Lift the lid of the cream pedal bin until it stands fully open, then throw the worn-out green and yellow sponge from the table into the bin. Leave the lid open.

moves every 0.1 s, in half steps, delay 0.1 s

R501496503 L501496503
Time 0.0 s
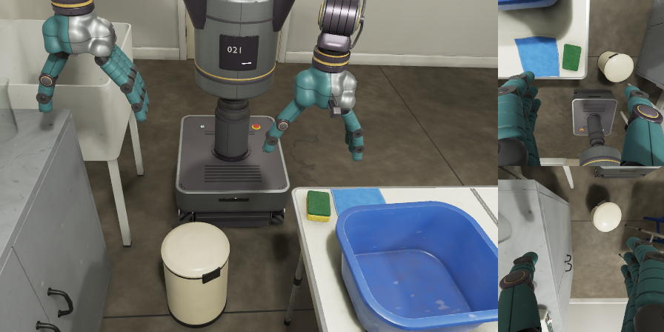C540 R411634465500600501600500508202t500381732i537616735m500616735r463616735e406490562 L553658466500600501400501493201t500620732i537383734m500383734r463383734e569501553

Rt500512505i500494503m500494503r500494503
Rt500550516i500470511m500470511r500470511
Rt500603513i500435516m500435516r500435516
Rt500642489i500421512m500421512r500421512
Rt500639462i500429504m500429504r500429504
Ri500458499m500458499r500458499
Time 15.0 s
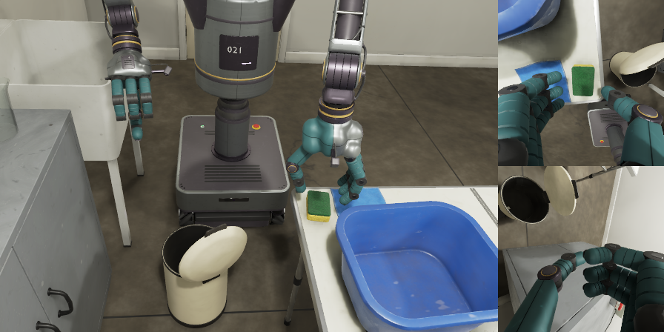C540 R429670488518571432518429431000t500500732i537518673m500518673r463518673e403498557 L563684453507600499401507510086t500561732i537447734m500447734r463447734e568526541

Lt500495500
L501496503t500492500i500503500m500503500r500503500
L502494504t500499500i500499500m500499500r500499500
Lt500499500
R502496504
hold
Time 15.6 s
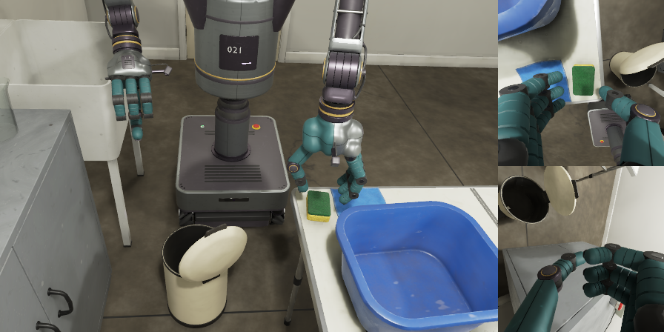C540 R429670488518571432518429431000t500500732i537518673m500518673r463518673e403498557 L564684453507600499401507510083t500558732i537446735m500446735r463446735e568525541

hold
L501522503
L500546504e503548483
L500562504
L499558502
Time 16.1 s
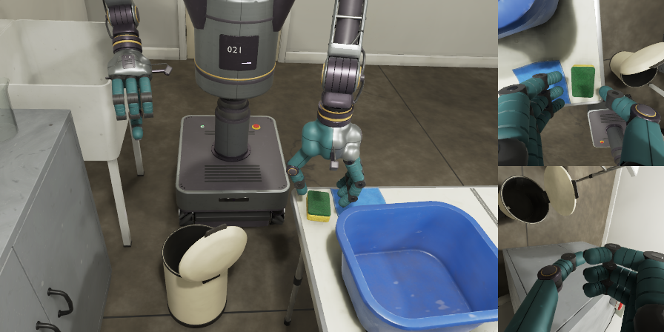C540 R429670489518571432518429431000t500500732i537518673m500518673r463518673e403498557 L563692454507600500401507510084t500558732i537445735m500445735r463445735e568532539

L501544503
L501530503
L502512501
hold
hold
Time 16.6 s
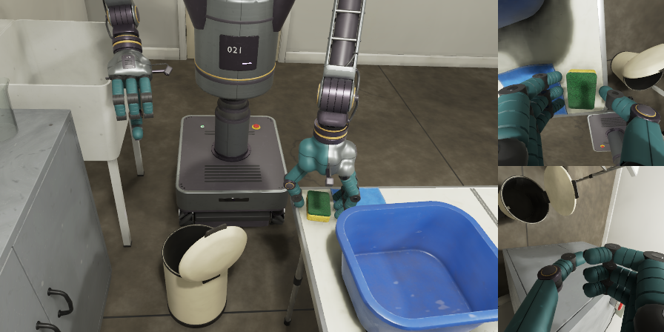C540 R429670489518571432518429431000t500500732i537518673m500518673r463518673e403498557 L563700454507600499401507510084t500558732i537445735m500445735r463445735e568537537

L501496503
Lt500497500i500503500m500503500r500503500
Lt500492500i500508500m500508500r500508500
Lt500488500i500512500m500512500r500512500
Lt500488500i500512500m500512500r500512500
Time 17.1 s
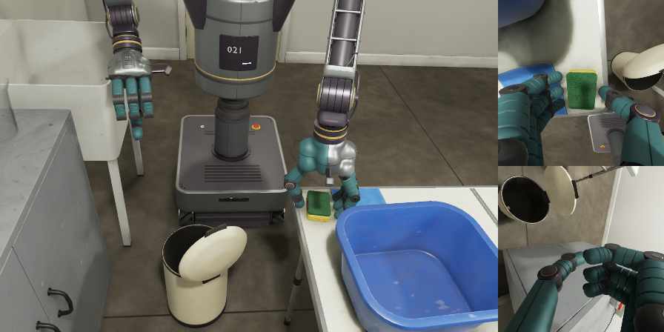C540 R429670489518571432518429431000t500500732i537518673m500518673r463518673e403498557 L563700454507600499401507510071t500552732i537452735m500452735r463452735e568537537

Lt500488500i500512500m500512500r500512500
Lt500493500i500505500m500505500r500505500
Lt500496499
Lt500493498i500503499m500504499r500503499
L501494503t500491498i500505499m500505499r500504499
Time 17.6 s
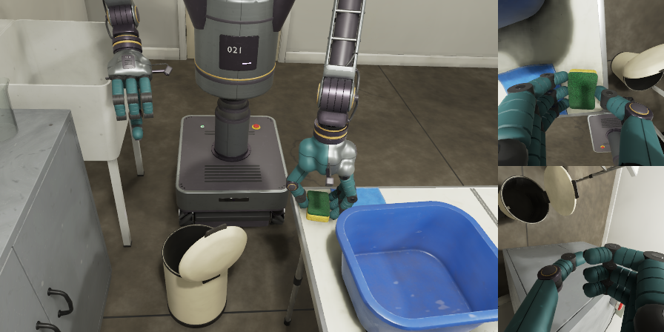C540 R429670489518571432518429431000t500500732i537518673m500518673r463518673e403498557 L563700454507600499401507510054t500543732i537460735m500460735r463461735e568537537

L499478502
L497460501r500504499
L493446500i500504499m500504499r500504499
L489444502
L486452503t500494498m500504499
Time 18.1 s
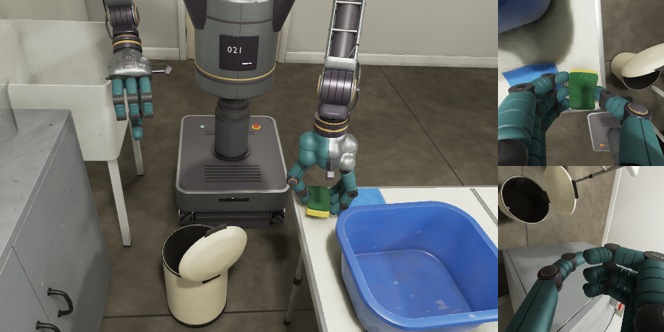C540 R429670489518571432518429431000t500500732i537518673m500518673r463518673e403498557 L562692454507600498401507510049t500540731i537463734m500462734r463463734e567529539

L490464501t500494499
L494482501
L500492500r500503500
R502496501
Li500503500m500505500r500504500
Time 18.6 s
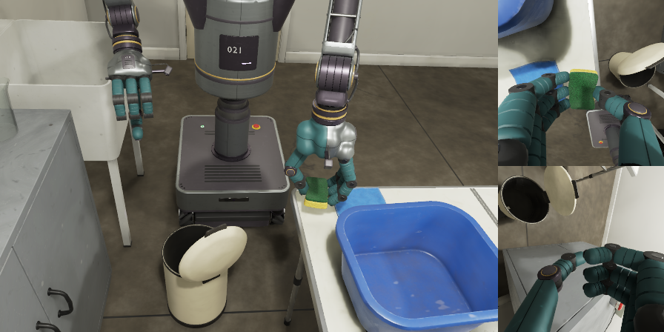C540 R429670489518571432518429431000t500500732i537518673m500518673r463518673e403498557 L560686453507600499401507510047t500539731i537464734m500463734r463464734e566527540

L497496505m500505499
L475494513t500494498i500504499
L450494523499500502500i500504499
L424498535496502502500m500504499r500503499
L408504541493506503500t500494499e460476503
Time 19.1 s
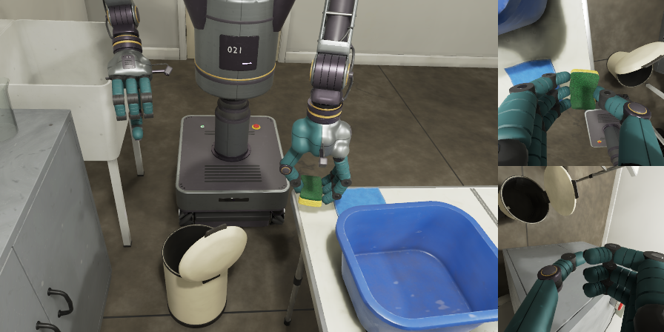C540 R429670489518571432518429431000t500500732i537518673m500518673r463518673e403498557 L551686457506600498401506510045t500538731i537465734m500464734r463465735e562523541

L399514547493508503500e456482503
L401522548491508504500
L403532545491508504500
L404536543491508506500r500503499
L407544543492510505500
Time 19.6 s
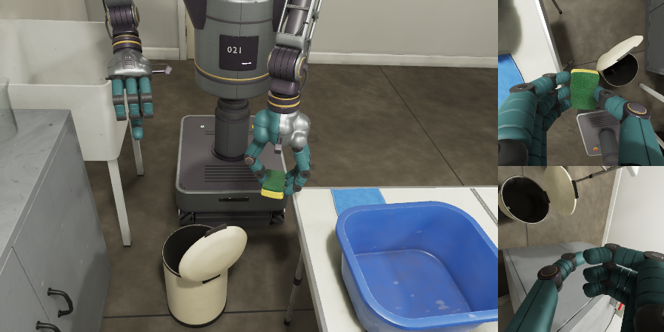C540 R429670489518571432518429431000t500500732i537518673m500518673r463518673e403498557 L527693467503599490402505517045t500538731i537465734m500464734r463465734e546517542

L413552544492510505500
L412558541491508506500
L416562539491508506500
L420566537491508506500
L424570535490508505500
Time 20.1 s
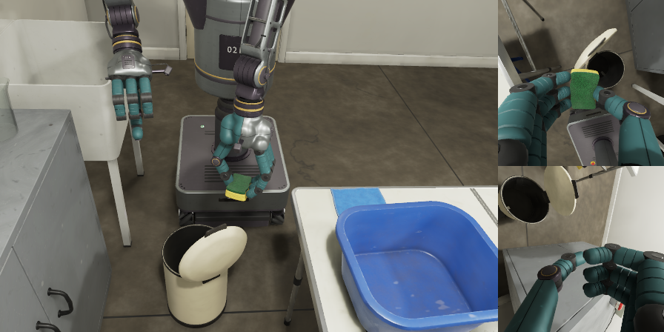C540 R429670489518571432518429431000t500500732i537518673m500518673r463518673e403498557 L503708477498598482403502524045t500538731i537465734m500464734r463466734e525524542

L428576532491508504500
L430580532491508504500
L436584526490508505500
L442588525488508504500
L445592520488508504500
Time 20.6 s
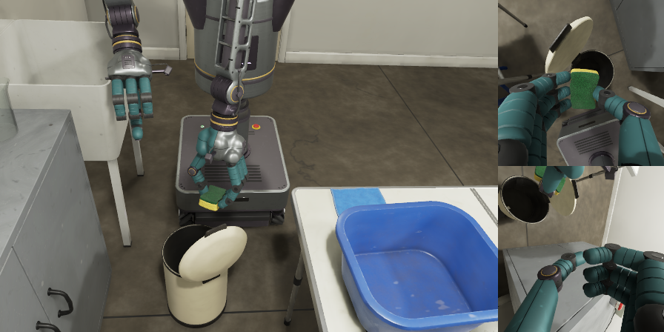C540 R429670489518571432518429431000t500500732i537518673m500518673r463518673e403497557 L485730485492597475405501531045t500538731i537465734m500464734r463466734e501543544

L449596517488508504500e420604522
L456600513489508507500e431616523
Re500506496 L466602509489508507500e442620525
L472604503488508504500e459626524
L479606499488506504500e472628525
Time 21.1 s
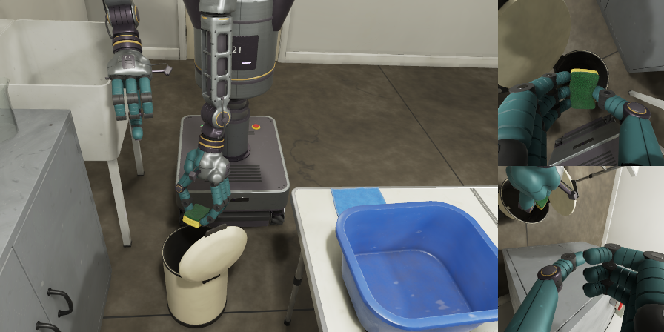C540 R429670489518571432518429431000t500500732i537518673m500518673r463518673e404498557 L472757487486594468408500539045t500538731i537465734m500464734r463466734e486571549

L487604494491504504500e492628521
L495600490e511622516
L501588487e519610515
L504574486
L507554488
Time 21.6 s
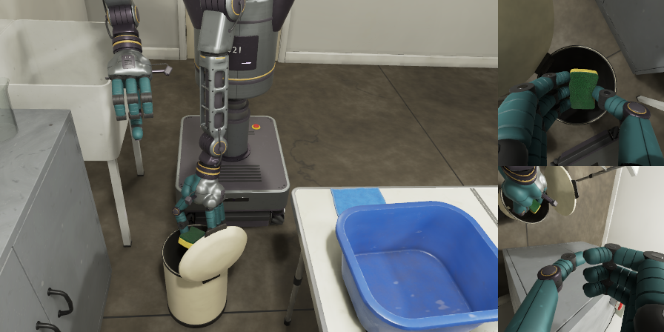C540 R429670489518571432518429431000t500500732i537518673m500518673r463518673e404497557 L469786485484592465409500542045t500538731i537465734m500464734r463466734e490599552

L509538489
L507518493
hold
hold
hold
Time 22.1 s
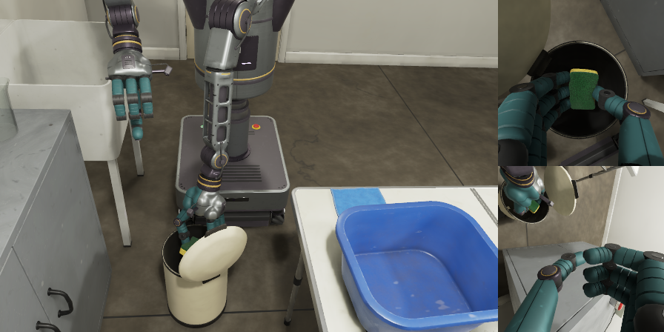C540 R429670489518571432518429431000t500500732i537518673m500518673r463518673e404497557 L470791483483592464409500542045t500538731i537465734m500464734r463466734e493606553

hold
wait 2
L501496498
hold
L502496501
hold
